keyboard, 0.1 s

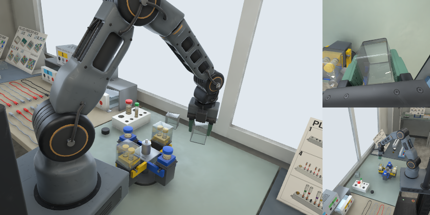R 174 405 708, 5 99 12, 95 -1 -30, 51. Base. Camera 591, 4 43 90, 100 -9 0

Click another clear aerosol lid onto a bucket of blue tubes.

> a15 r13 s21 e3 x10
